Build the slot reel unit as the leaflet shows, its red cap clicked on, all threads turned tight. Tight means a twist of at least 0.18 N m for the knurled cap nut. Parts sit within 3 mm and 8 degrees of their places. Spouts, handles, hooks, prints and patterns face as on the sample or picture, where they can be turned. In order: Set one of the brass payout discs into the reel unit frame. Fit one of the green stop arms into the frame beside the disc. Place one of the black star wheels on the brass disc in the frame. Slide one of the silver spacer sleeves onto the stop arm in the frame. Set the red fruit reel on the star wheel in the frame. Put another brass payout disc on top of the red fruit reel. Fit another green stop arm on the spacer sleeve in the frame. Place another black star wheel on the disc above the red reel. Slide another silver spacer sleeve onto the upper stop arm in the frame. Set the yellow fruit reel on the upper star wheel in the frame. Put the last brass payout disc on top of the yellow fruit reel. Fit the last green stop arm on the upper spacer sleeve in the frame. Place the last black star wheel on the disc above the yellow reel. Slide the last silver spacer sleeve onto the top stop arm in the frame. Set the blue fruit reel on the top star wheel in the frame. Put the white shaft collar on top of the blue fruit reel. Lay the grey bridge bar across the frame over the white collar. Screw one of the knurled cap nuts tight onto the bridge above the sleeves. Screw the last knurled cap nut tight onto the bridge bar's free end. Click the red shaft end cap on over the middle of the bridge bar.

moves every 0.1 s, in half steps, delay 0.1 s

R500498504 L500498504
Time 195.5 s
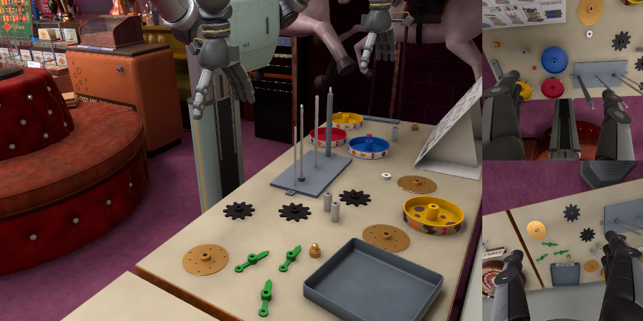C526 R488567462501600500567499575126t500425645i523574647m500574647r477574647e434482514 L600567551500600501433501426126t500576645i523426647m500426647r477426647e595482626

B500497501
B502491505
B503481510
B505471514
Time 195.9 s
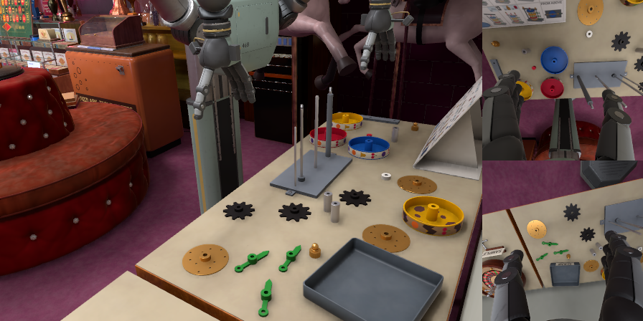C526 R489566461501600500566500575126t500425645i523574647m500574647r477574647e433482512 L600567550500600501434501425126t500576645i523426647m500426647r477426647e594482625

B506463518
B508457522
B509450525
B510446527
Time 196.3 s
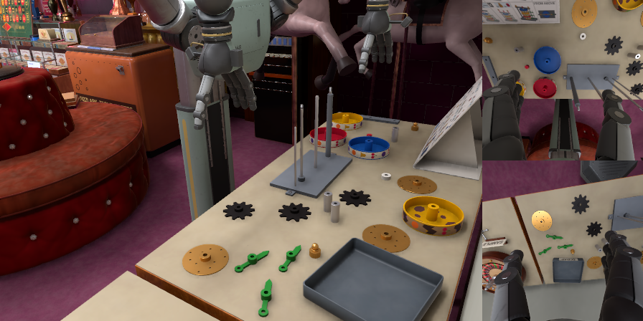C526 R490567446501600500561499579126t500425645i523574647m500574647r477574647e432482496 L595567542500600501439501421126t500576645i523426647m500426647r477426647e586482617

B511442529
B512440531
B512439532
B511440531
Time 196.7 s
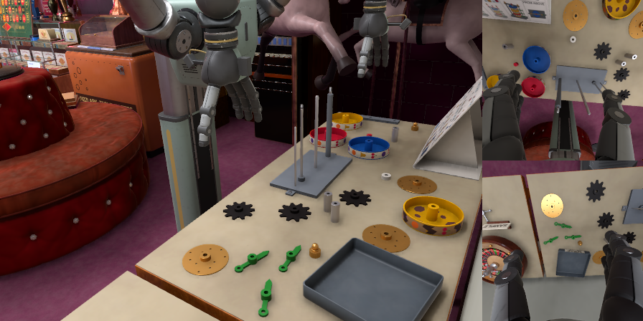C526 R493567424501600500554499584126t500425645i523574647m500574647r477574647e431482470 L590567529500600501446501416126t500576645i523426647m500426647r477426647e574482604

B510443529
B510446527
B509452524
B507459521
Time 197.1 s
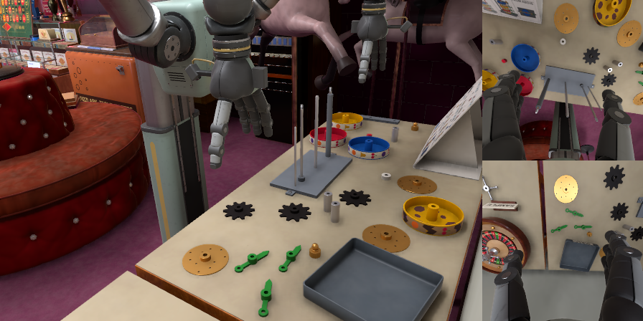C526 R498567403501600501546499589126t500425645i523574647m500574647r477574647e433481443 L585567517500600501454501411126t500576645i523426647m500426647r477426647e563482590

B506466517
B504475513
B503483509
B501492504
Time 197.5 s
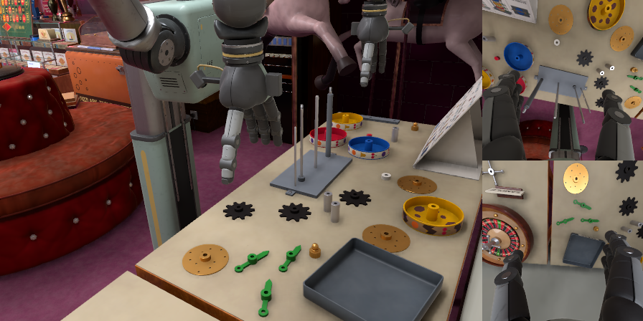C526 R502567393501600501542499591126t500425645i523574647m500574647r477574647e435481427 L584567510500600501458501409126t500576645i523426647m500426647r477426647e557482581

hold
hold
hold
L498500500
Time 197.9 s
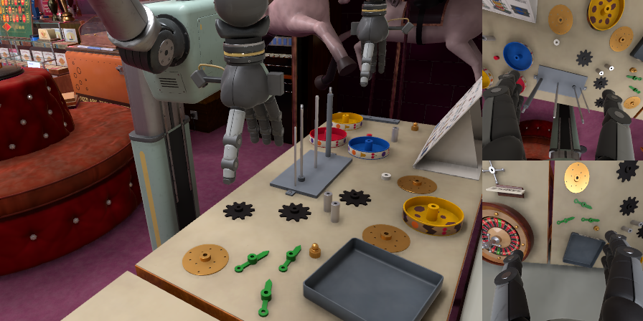C526 R503567393501600500541499591126t500425645i523574647m500574647r477574647e435481425 L583567510500600501458501409126t500576645i523426647m500426647r477426647e556482580

hold
hold
hold
hold
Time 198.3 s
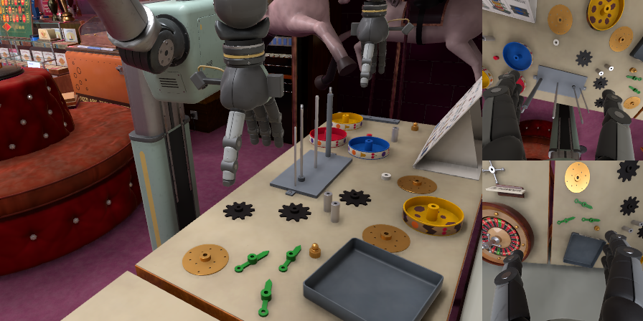C526 R502567392501600501542499591126t500425645i523574647m500574647r477574647e435482425 L583567509500600501458501409126t500576645i523426647m500426647r477426647e556482579

hold
Ri500504499r500504499
Ri500512494r500512494
Ri500518490r500518490
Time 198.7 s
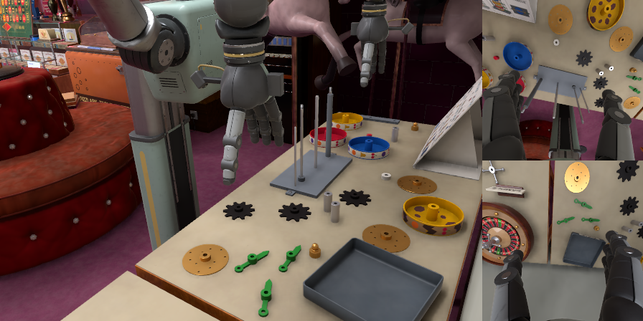C526 R503567392501600501541499591126t500425645i523576646m500574647r477576646e435482425 L583567509500600501458501409126t500576645i523426647m500426647r477426647e556482579

Ri500518490r500518490
Ri500514491r500514491
Ri500512491r500512491
Ri500505495r500505495
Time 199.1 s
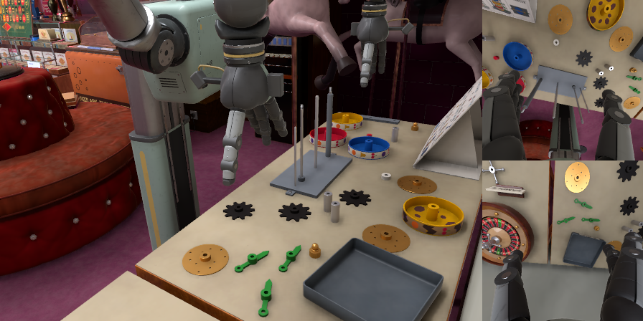C526 R503567392501600501541499591126t500424645i523596635m500574647r477596635e435482425 L583567509500600501458501409126t500576645i523426647m500426647r477426647e556482579

hold
Ri500504496r500504496
R498498502i500507494r500507494
R494494501
R490490503500498498500
R486486503498496496500i500502498r500502498
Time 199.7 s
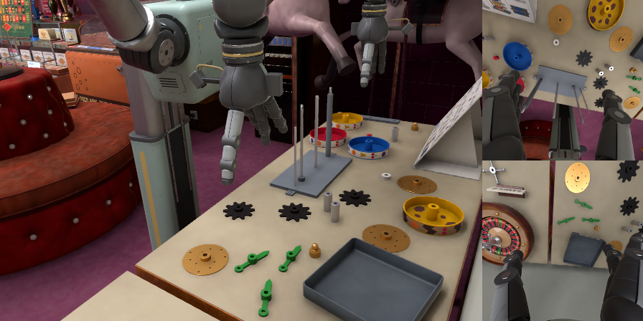C526 R502566392501600501541499591126t500424645i523602630m500574647r477602630e435481425 L583567509500600501458501409126t500576645i523426647m500426647r477426647e556482579

R482484503499496494500e475496508
R478482504499496492500e469494509
R475478506499494492500e463496511
R471478506499492490500e459500511
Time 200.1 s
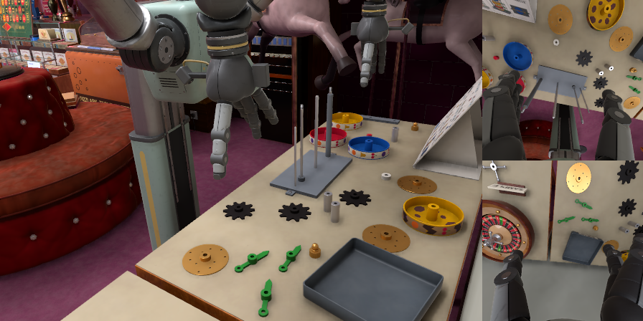C526 R498563392506600500538498592126t500424645i523603629m500574647r477603629e428481426 L583567509500600501458501409126t500576645i523426647m500426647r477426647e556482579

R469480507499492490500e453504512
R469480509499490488500e449506512
R471482514499490486500e447510514
R471484516499488486500e445514513
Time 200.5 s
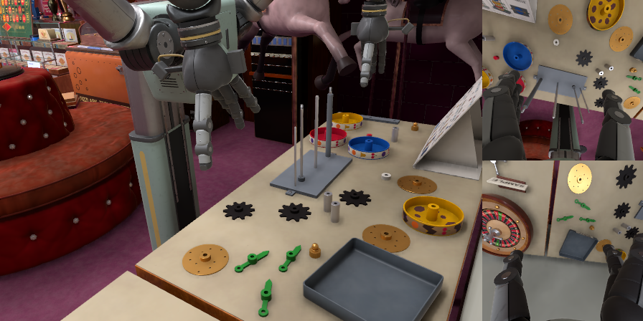C526 R492559393515599500531495595126t500424645i523603629m500574647r477603629e416482429 L583567509500600501458501409126t500576645i523426647m500426647r477426647e556482579

R472488520499486486500e445520513
R474490522499486486500e447524512
R480494524501486484500e449528510
R484496527501486484500e451532508
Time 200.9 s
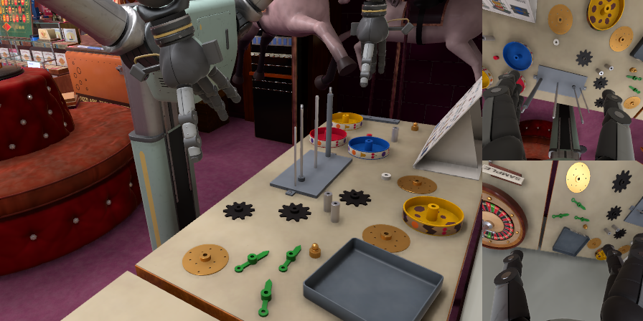C526 R487557397526597501520493598126t500424645i523603629m500574647r477603629e403486433 L583567509500600501458501409126t500576645i523426647m500426647r477426647e556483579

R486498529499484484500
R490498529499484484500
R494498530499484486500
R498500528499484486500e470536502
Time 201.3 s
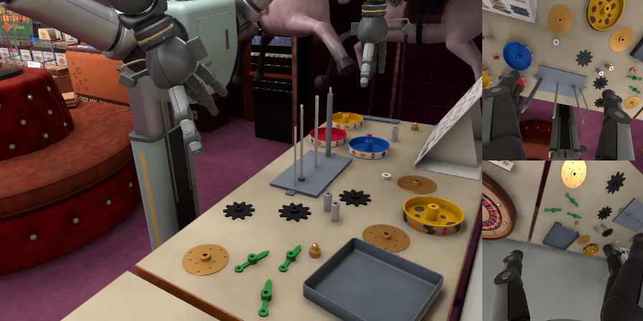C526 R485557402538593505508491599126t500424645i523603629m500574647r477603629e391494435 L583567509500600501458501409126t500576645i523426647m500426647r477426647e556483579

R500500528499486486500e474540498
R502500526499488488500e478534498
R502498522499488490500e484526499
R502498520499490492500e490522499
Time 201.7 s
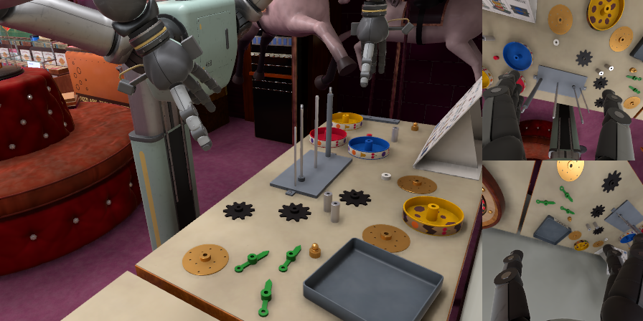C526 R485557408546589509496492600126t500424645i523603629m500574647r477603629e385502436 L583567509500600501458501409126t500576645i523426647m500426647r477426647e556483579

R503498518499492494500e492518497
R501498514500494496500
R499498508500498498500
hold
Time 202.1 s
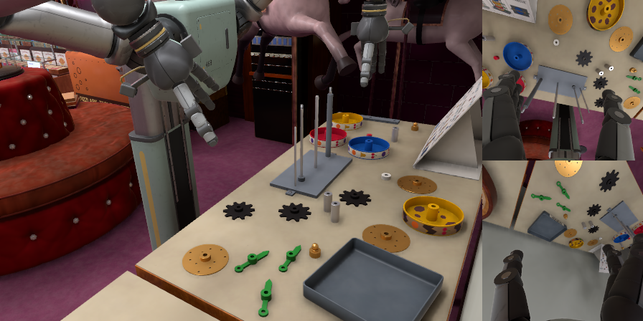C526 R486557411549587511490493599126t500424645i523603629m500574647r477603629e382505436 L583567509500600501458501409126t500576645i523426647m500426647r477426647e556482579

hold
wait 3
R498496506
hold
hold
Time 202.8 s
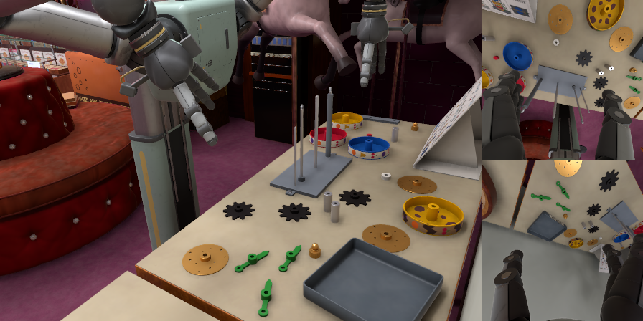C526 R485557411549587511491493599126t500424645i523603629m500574647r477603629e382505436 L583567509500600501458501409126t500576645i523426647m500426647r477426647e556482579

hold
Li500499500r500499500
Li500492496r500492496
Li500484492r500484492
Li500481489r500481489
Li500485491r500485491
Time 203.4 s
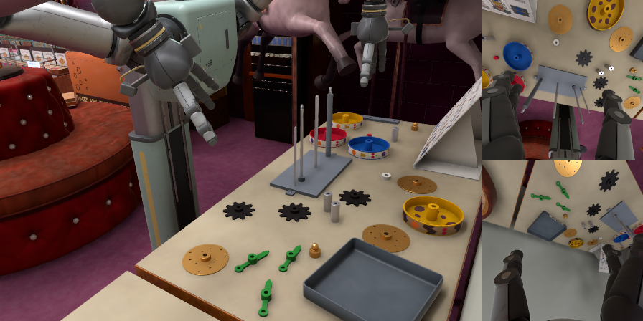C526 R485557411549587511491493599126t500424645i523603629m500574647r477603629e382505437 L583567509500600501458501409126t500576645i523416642m500426647r477416642e556482579

Li500487491r500487491
Li500490493r500490493
Li500493494r500493494
hold
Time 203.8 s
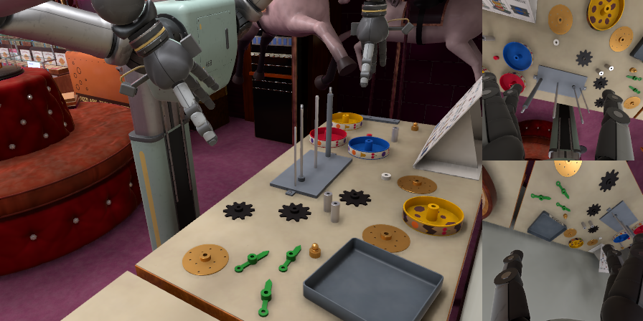C526 R485557411549587511491493599126t500424645i523603629m500574647r477603629e382505437 L583567509500600501458501409126t500576645i523399631m500426647r477399631e556482579

L500502502500496500500t500497500m500503500
L506510500500486502500t500493500m500507500
L512520501500474506500t500491500m500509500
L518528499497462508500t500489500m500510500
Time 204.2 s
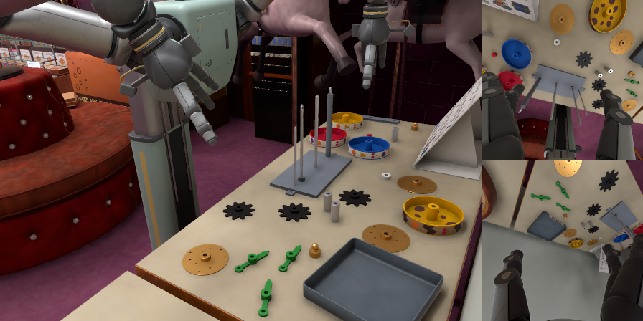C526 R485557411549587511491493599126t500424645i523603629m500574647r477603629e382505437 L584569509499600501465501406122t500571645i523401633m500431647r477401632e557484579

L526538498497448510500t500490500m500510500
L530548496497438514500t500492500m500511500
L532554497497430516500t500494500m500511500e529552490
L534554497499430514500t500494500m500511500e523546494
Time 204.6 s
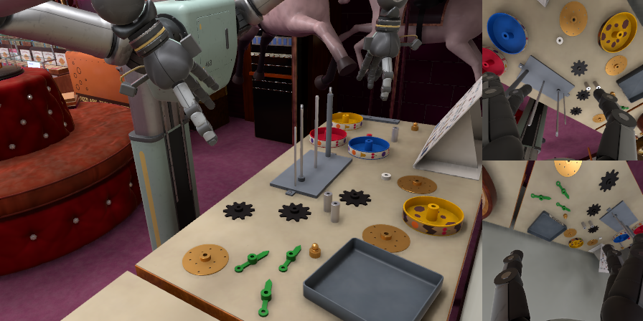C526 R485557411549587511491493599126t500424645i523603629m500574647r477603629e382505437 L590579508490599497507498400099t500560646i523401633m500444647r477401633e563493578

L534552497497430514500t500494499m500511499e528552500
L532554497497428514500t500493499m500511494
L534556499495428514500t500492499m500511490
L534554497493428511500t500492500m500511487
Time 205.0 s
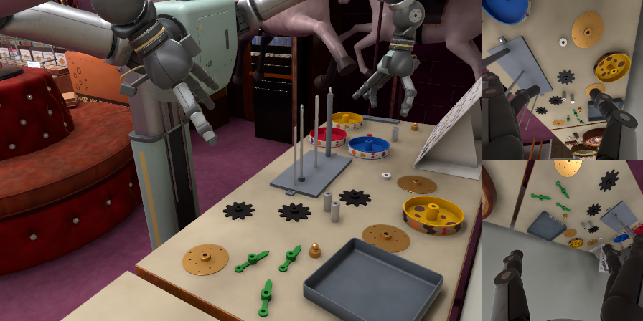C526 R485557411549587511491493599126t500424645i523603629m500574647r477603629e382506437 L598591506483598488558500419077t500553645i523401633m500458644r477401633e569504578

L532554497493428509500t500491497m500510489
L532554497489428507500t500491494m500510493
L530554496488428505500t500490491m500504497
L530554498486428503500t500491488m500503499
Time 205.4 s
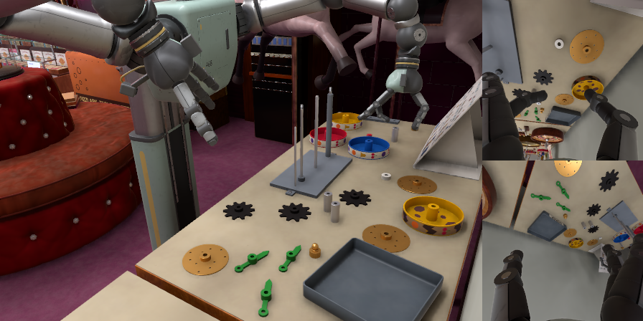C526 R485557411549587511491493599126t500424645i523603629m500574647r477603629e382506437 L605604504488595473592501462054t500543642i523401633m500471631r477401633e575519586

L530554498484428501500t500490489m500504500
L530554496484426501500t500491492
L531554495484428501500t500492496
L531556495484428501500t500502504m500503499
